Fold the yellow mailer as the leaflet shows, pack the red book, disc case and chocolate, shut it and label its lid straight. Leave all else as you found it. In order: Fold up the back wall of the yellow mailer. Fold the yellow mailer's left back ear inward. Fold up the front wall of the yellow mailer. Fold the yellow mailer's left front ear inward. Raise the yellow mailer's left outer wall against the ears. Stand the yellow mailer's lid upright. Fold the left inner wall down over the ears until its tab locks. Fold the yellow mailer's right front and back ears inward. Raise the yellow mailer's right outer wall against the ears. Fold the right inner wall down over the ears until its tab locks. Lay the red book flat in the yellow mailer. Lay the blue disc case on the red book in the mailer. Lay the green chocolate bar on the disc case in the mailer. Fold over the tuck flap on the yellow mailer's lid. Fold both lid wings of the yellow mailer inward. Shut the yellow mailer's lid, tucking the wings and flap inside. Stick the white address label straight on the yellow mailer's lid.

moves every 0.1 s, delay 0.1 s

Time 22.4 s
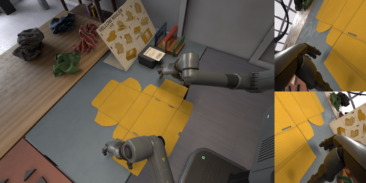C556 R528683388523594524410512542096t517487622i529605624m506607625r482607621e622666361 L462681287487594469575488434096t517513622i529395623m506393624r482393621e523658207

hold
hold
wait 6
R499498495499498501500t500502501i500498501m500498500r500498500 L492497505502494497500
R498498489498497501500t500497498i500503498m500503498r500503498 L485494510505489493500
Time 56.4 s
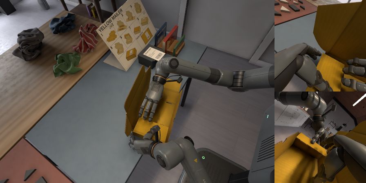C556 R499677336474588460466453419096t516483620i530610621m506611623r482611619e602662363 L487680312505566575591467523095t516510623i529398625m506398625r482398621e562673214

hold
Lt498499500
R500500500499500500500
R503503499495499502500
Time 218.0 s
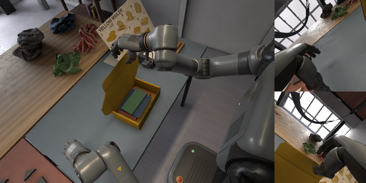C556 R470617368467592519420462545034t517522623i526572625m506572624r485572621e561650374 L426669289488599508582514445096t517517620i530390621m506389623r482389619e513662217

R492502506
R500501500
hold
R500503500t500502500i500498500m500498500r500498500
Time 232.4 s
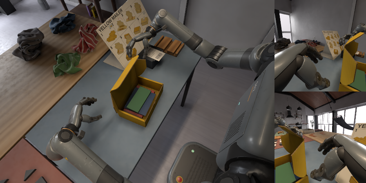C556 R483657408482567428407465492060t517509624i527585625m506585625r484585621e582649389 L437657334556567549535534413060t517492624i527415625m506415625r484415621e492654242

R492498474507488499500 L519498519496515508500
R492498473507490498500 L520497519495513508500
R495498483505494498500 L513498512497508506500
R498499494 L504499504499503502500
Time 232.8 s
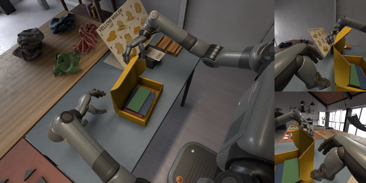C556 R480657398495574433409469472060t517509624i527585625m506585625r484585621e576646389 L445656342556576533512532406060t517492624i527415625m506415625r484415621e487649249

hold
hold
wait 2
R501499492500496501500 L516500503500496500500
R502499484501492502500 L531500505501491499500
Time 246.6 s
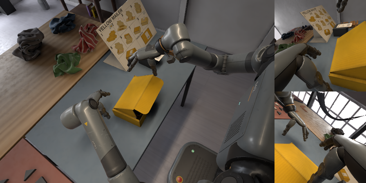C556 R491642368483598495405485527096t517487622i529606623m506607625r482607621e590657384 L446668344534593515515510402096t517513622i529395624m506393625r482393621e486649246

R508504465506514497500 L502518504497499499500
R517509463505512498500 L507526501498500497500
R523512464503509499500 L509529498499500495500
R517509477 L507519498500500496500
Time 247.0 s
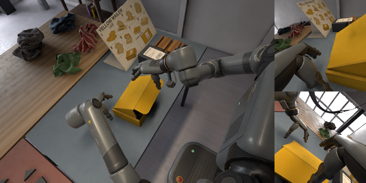C556 R496644353486599507412484544096t517487622i529606623m506607625r482607621e582657381 L448678345537592511516505401096t517513622i529395624m506393625r482393621e487650248

R506503492500501500500
hold
hold
hold
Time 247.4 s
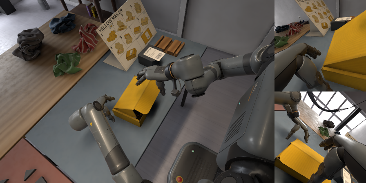C556 R499646349486599508413484546096t517487622i529606623m506607625r482607621e583659379 L449681345539591511516505401096t517513622i529395624m506393625r482393621e489651248

R501500500
hold
hold
hold
R498515501499500499500t499505501i499495501m500495499r500495500 L503503501
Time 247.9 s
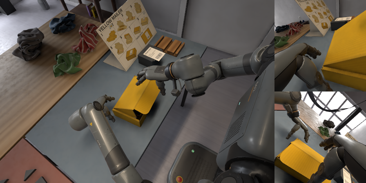C556 R499646349486599507413484546096t517487622i529606623m506607625r482607621e583659379 L449681345539591511516505401096t517513622i529395624m506393625r482393621e489651248

R497529501499500498500t499510502i499489502m500489500r501489500 L506507503
R498534502t500510502i499491501m500488500r501488500 L508508504
R498532502499500499500t500510501i499490500m500488500r501488500 L508507504
R493523504t500512500i499490500m500488500r501488500 L507504501
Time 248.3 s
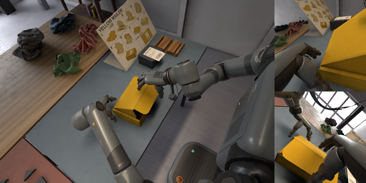C556 R498656350488599507412486546085t517495624i528596625m506597625r483597621e589661378 L451683346539591511516505401096t517513622i529395624m506393625r482393621e490652248

R489512505500500501500i499494500m500493500r501488500 L505501498
R493507504503500505500t500503500i500502500m500499500r501494500e507497505 L503501497
R499505501505500509500t500502501i500499500m500501500r500499500 L503501498
R502504500506500511500t500506500i500495500m500497500r500498500 L503499499
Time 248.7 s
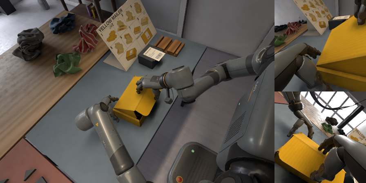C556 R495663351485599508413483546067t517505624i527589625m506587625r484584621e592661379 L453684346539591511516505401096t517513622i529395624m506393625r482393621e491654247

R502505499506500511500t500507500 L503499499
R501505499506500511500t500507500i500495500m500496500
R499506501506500512500t500506500i500496500m500497500r500497500
R498506501506500512500t500504500m500497500r500497500
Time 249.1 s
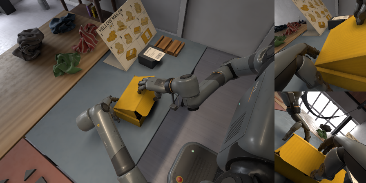C556 R495664351469594516417465544060t517508624i527585625m506585625r484582621e600661380 L454684346539591511516505401096t517513622i529395624m506393625r482393621e492654246

R498507501506500510500t500505500m500497500r500497500
R494510504504500506500i500497500m500497500r500497500
R488512507t501505500r500497500e498497504
R484509509t501506500m500497500r500497500
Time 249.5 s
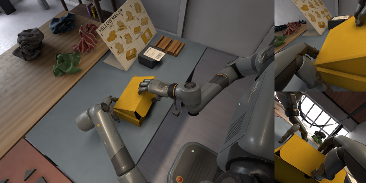C556 R494667352456587524423450541056t516510624i527582625m506582625r485579621e606661380 L454684346539591511516505401096t517513622i529395624m506393625r482393621e492654246

R483506509499500499500i500498500r500499500
R488505507497500495500
R494505504494500491500
R498505501493500489500
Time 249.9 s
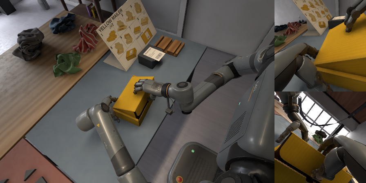C556 R488670355459588522422453541054t516509624i527580625m506580625r485577621e602660381 L454684346539591511516505401096t517513622i529394624m506393625r482393621e492654246

R500505500494500489500r500499500
R502505499494500489500
R504506498494500489500
R504505498494500489500
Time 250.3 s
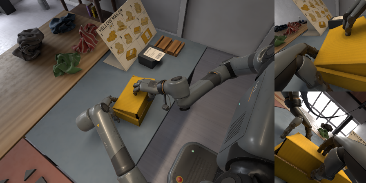C556 R489672355473595514416470544054t517510624i527580625m506581625r485577621e598660381 L454684346539591511516505401096t517513622i529394624m506393625r482393621e492654246

R504504498494500490500r500499500
R504504498494500490500t500506499i500496499m500493499e489499501
R503504498495500490500t500506499i500495499m500495499r500503500e488498501
R501503499495500490500t499498500i500501500m500498500r500504500
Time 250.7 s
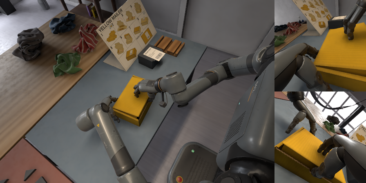C556 R491674354488599506412487546048t517516624i526579625m506582625r485576621e594660380 L454684346539591511516505401096t517513622i529394624m506393625r482393621e492654246

R500503500495500490500
R500502500497500494500i500504500
Ri500503500
hold
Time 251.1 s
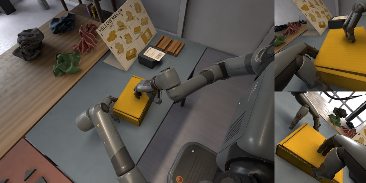C556 R492675353501600500411501546048t517515624i526579625m506580625r484580621e589660380 L454684346539591511516505401096t517513622i529394624m506393625r482393621e492654246

R500500500499500499500
R500502500497500495500i500499500 Li500498499
R499504501496500493500
R499503501496500493500
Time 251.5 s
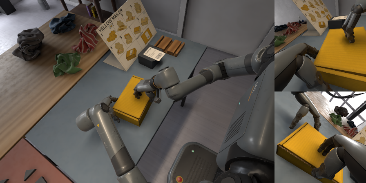C556 R492675353504600498411505546050t517514624i527581625m506580625r484580621e588660379 L454684346539591511516505401096t517513622i529394624m506393625r482393621e492654246

R500502500497501495500
L501500500
R501495501500500500500 L500493501
R504477505502500503500 L496473503
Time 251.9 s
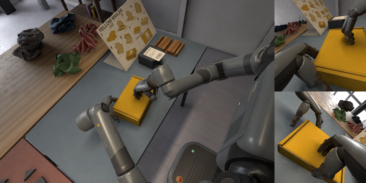C556 R491676353511599494412513547050t517514624i527581625m506580625r484580621e585660379 L454684346539591511516505401096t517513622i529395624m506393625r482393621e492654246

R506459509504500506500 L493454504
R510454514506500510500 L497445502i500497499
R511461515506500511500 L502453499i500498499
R507479509503500506500 L502473499
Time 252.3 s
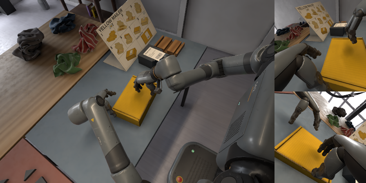C556 R494661358502600499412502547049t517514624i527580625m506580625r484580621e585657382 L453667347539591511516505401096t517513622i529395624m506393625r482393621e487649248

R502494503501500502500
R499500500 L499500500
hold
hold
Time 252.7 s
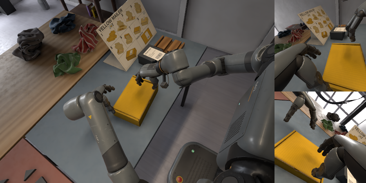C556 R495656360496600502412495547049t517514624i527580625m506580625r484580621e587657383 L453660346539591511516505401096t517513622i529394623m506393625r482393621e485648248

hold
R501497500e500495503 L501497500e500497500
R500490500e500488503 L500490500e500490500
R500482500e499482501 L500482500e500482500
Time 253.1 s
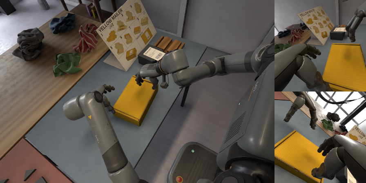C556 R495655360496600502412496547049t517514624i527580625m506580625r484580621e587656384 L453660346539591511516505401096t517513622i529394623m506393625r482393621e485647248

R500476500e498479500 L500476499e499479500
R501474500e497478500 L501474499e499478501
R501479500e499480500 L500478500e500479501
R500482500e500481500 L500482500e500480500
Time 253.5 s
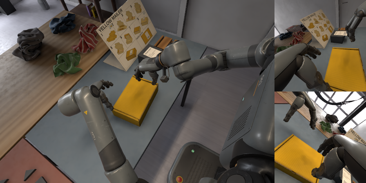C556 R495645360496600502412495547049t517514624i527580625m506580625r484580621e586647384 L453650346539591511516505401096t517513622i529394623m506393625r482393621e485639248

R499484500e501481500 L500484500e501481500
R500489500e504483499 L500489500e502484500
hold
hold
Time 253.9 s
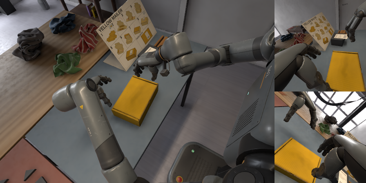C556 R495639360496600502412496547049t517514624i527580625m506580625r484580621e587639384 L453643346539591511516505401096t517513622i529394623m506393625r482393621e485630248

hold
hold
hold
Rt500499500i500501500
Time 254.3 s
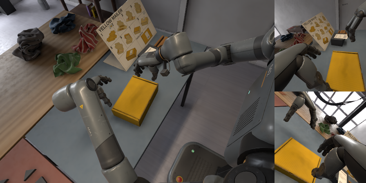C556 R495639360496600502412496547049t517514624i527580625m506580625r484580621e588639384 L453643346539591511516505401096t517513622i529394623m506393625r482393621e485630248

Rt500494500i500507501m500492497r500496499
Rt500485500i501515501m500477483r501481490
Rt501478499i502518500m500468465r503463469
Rt500479498i501516499m500476459r502466455
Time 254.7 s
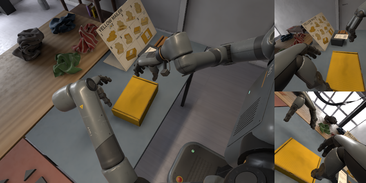C556 R495639360496600502412496547054t516508624i527587626m506570620r485573618e588639384 L453643346539591511516505401096t517513622i529394623m506393625r482393621e485630248

Ri501511498m500487472r501481461
hold
Rm500498493
Rr500500495
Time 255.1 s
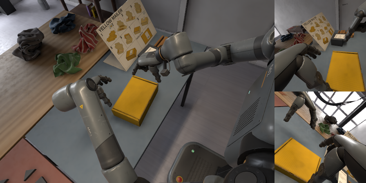C556 R495639360496600502412496547070t516488622i529604624m506544580r487540572e588639384 L453643346539591511516505401096t517513622i529394623m506393625r482393621e485630248

hold
hold
hold
hold
hold
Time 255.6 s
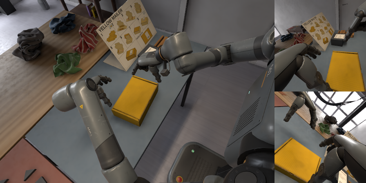C556 R495639360496600502412496547070t516487622i529605624m506544575r487540567e588639384 L453643346539591511516505401096t517513622i529394623m506393625r482393621e485630248

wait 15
R507509513503503506500t500511502i499491501 L502503500499500502500t500496501i500502501m500505499r500505500
R514518527506507513500t501516502i499486501 L503506500499501504500t500491502i499508502m500511500r501511500
R519522532507508515500t500516501i498486500 L505507500499501505500t500490502i499509502m500511500r501512500
R519522531507508515500t500511500i499489500 L505507500498501506500t500488501i499509501m500512500r501511500
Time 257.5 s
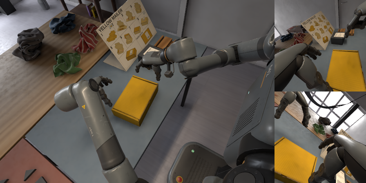C556 R498644368484598508417482552053t517499624i528593625m506544575r487540567e598640385 L454645346536593510515505401091t517507623i529399625m506400625r483401621e486631247

R518522530507508515500t500510500i499488500 L504508500498501505500t500488500i499510500m500512500r501512500
R517523530507509515500t500513500i499487500e552496490 L503508500499501505500t500490500i499510500m500512500r501512500
R517522530507509515500t500513500i499488500e546495488 L503508499499501505500t500490500i499510500m500512500r501512500
R519522531507508515500t500510500i499488500 L503507500499501505500t500488500i499510500m500512500r501512500
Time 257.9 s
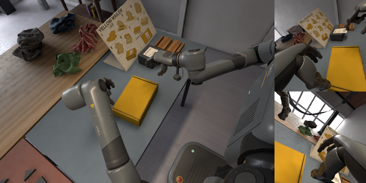C556 R505652380466592519429462559034t517511624i527580625m506544575r487540567e622640382 L455648346529595507513503401067t517495624i527410625m506413625r484414621e487632246

R520521531507508515500t500507500i500495500 L504507500499501505500t500490500i499510500m500512500r501512500
R520521530507509515500t500506500i500495500e529499478 L504507500498500505500t500491500i499510500m500511500r501511500
R519521529507509515500t500504499i499491498m500500499r500501499 L503507500498500504500t500491500i499512500m500505500r500506500
R518521529507509515500t500500499i500498500m500501500r500501500 L503507500499501504500t500501500i500502500m500501500r500503500
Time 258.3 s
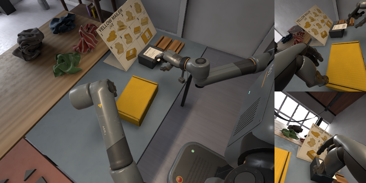C556 R513662396448578535450439562017t517523624i526570625m506544575r487540567e639639374 L457652346521598504512502401039t517482624i526424625m506429625r485430621e488633245

R518520529507509515500t500504499i500497499m500500499e509502487 L503507500499501505500t500492498i500506498m500504499r500501500
R518519528507509515500t501513497i499490497m500500498r500500498 L503507500499501505500t500499500i500504500m500502500
R518519528507509515500t500501500i500499500m500499500r500499500 L504507501499501504500t500495500i500505500m500502500
R515519527507508514500t501505499i500495499m500500499r500500498 L504508500499501505500t500495500i500502500m500502500
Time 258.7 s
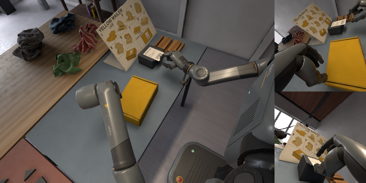C556 R521670409439561550474424560005t517530622i525561623m506544574r487541566e643639368 L458655346514599502511501401029t517477623i526431625m506432624r485431621e489634244

R505520526507506513500t500493502i501508502m500500501r500500501 L506514500498501509500t501482495i499509497m500505498
R496521524506504512500 L508518500497502511500t500498500i500502500m500501500
R495513515503502507500t499495501 L506512500497502508500t500504501i500498501m500498501
R498505505m500500501 L502504500m500497501
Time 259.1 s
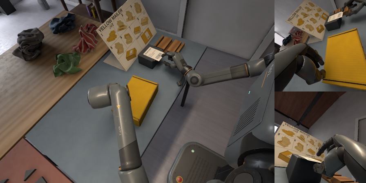C556 R523678420434545560492416554012t518526623i525566624m506544574r487540566e636642370 L460660346503600499509499400013t518466621i525437623m506435624r485431621e490635242

R500500500500500500500
hold
R499499501t500503500i500499500 L500500500
R493500511t500505500i500496500
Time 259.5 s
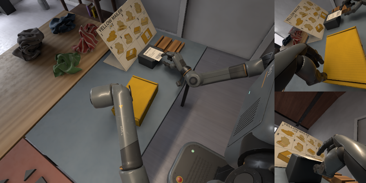C556 R522679421433543561494416553015t517525623i525568625m506544575r487540566e635643370 L460661346500600498508498400026t517474624i525432625m506432625r485431621e490635242

R487500520
R488500517t500504500i500496500
R493500509t500503500i500496500
R497499503t500503500i500496500
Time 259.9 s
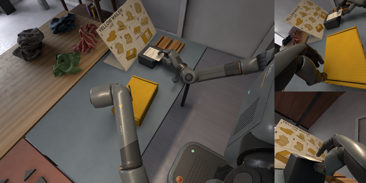C556 R517679427433543561494416553007t517530623i525563625m506544575r487540566e630643373 L460662346500600498508498400026t517474624i525432625m506432625r485431621e490636242

Rt500503500i500496500
Rt500504500i500496500
Ri500496500
Rt500504500i500496500
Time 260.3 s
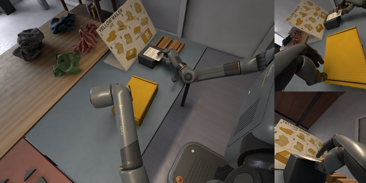C556 R517679428433543561494416553001t517534623i525559625m506544575r487540566e630643373 L460661346500600498508498400026t517474624i525432625m506432625r485431621e490635242

Rt500504500i500496500
Rt500504500i500496500
R501498500t500504500i500495500
R501487499t500504500
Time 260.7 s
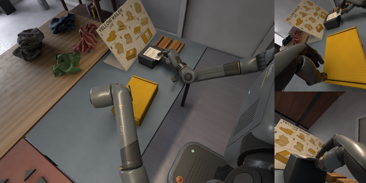C556 R517679428433543561494416553000t517538623i524554625m506544575r487540566e630643373 L460661346500600498508498400026t517474624i525432625m506432625r485431621e490636242

R501475499499500499500
R500464499496500495500t501503499i500496498m500500499r500500499
R500456500493501490500t501505498i500494497m500500497r500500497
R499453501492501488500e512496497
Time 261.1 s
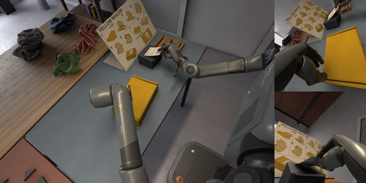C556 R517669428435547559491418556000t517540624i524552625m506544575r487540566e634642373 L460662346500600498508498400026t517474624i525432625m506432625r485431621e490636242

R498456500491500488500i499494498m500500497r500500497e506495503
R498474500494499492500i500495499m500500497r500500497e502496504
Rt501503499i500496499m500500497
Rm500500497r500501498
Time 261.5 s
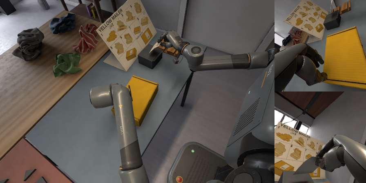C556 R517652428444564552478427565000t517540623i524551625m506544570r487540562e638640373 L460661346500600498508498400026t517474624i525432625m506432625r485431621e490636242

hold
R498500497
R488497480501499500500 L500501500
R476494463501497501500
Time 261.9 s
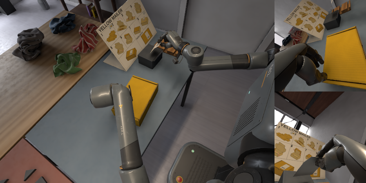C556 R516652426444564553478427565000t517540623i524551625m506544568r487541561e637640373 L460661346500600498508498400026t517474624i525432625m506432625r485431621e490636242

R471493455500497501500e479514493 L500502499
R470494454500497500500e476514494 L499502499
R470497455500496500500e475514491 L500502500
R470499455500496501500e473514489 L500502500
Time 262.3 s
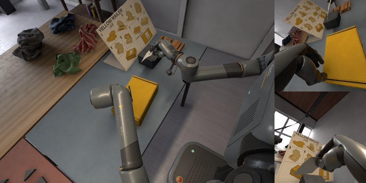C556 R503650406441563550476426563000t517540623i524551625m506544568r487541561e629646370 L460662346500600498508498400026t517474624i525432625m506432625r485431621e491636242

R471501456500496501500e473512488 L500502500
R471503455501496501500e472511487 L500502500
R471505455501496501500e471510487
R471507456500496500500e471509486 L500502500500499500500
